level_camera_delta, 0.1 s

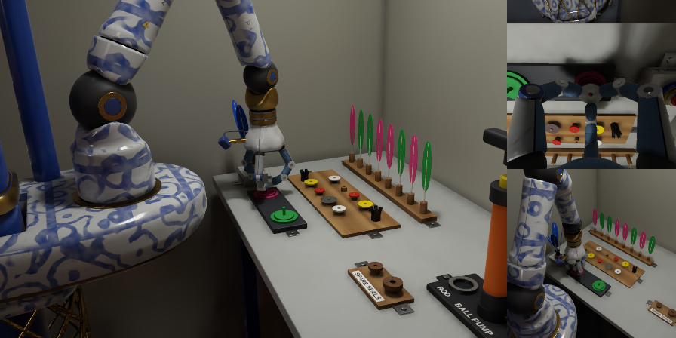R 4 441 1080, 0 100 -1, 26 1 97, 28, tips 0 -24 132, 19 10 132, -18 10 132. Base. Camera 475, -2 35 94, 100 6 0

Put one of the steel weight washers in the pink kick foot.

R500508500500500500485t500501499i497497498m501498499 B500500500
